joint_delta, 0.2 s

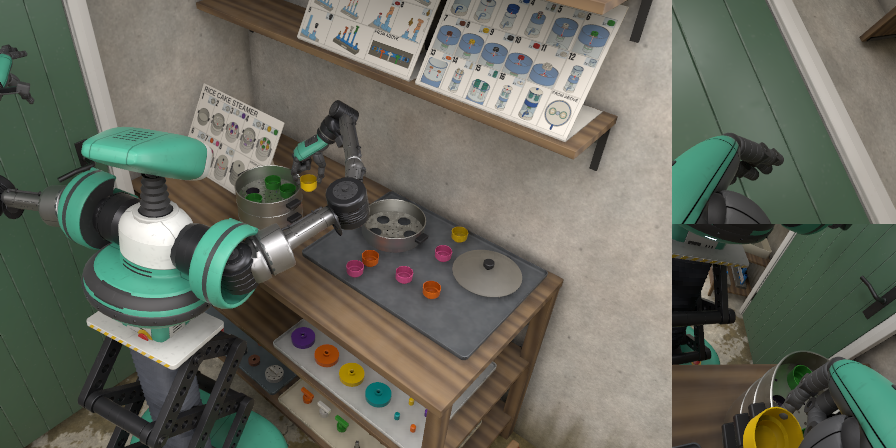R joints 114 34 -93 70 137 -98 -84, 507 -124 1061, -1 -1 -100, -59 81 -1, 27, tips 16 17 124, 16 73 125, 7 45 63, -10 43 56, -22 42 51. L joints 127 108 -17 125 82 -107 36, 150 471 1382, 72 31 -62, -44 -49 -75, 96, tips 15 12 123, 21 -106 124, 4 -106 125, -13 -107 122, -28 -104 102. Torso joints 217. Base. Camera -699 -896 2052, 68 38 -63, 49 -87 0

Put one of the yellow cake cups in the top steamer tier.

R478428522488497488468485t501514498i501487498m500500500r500500500l500500500 L507505489505503505502500 T502 B500500500
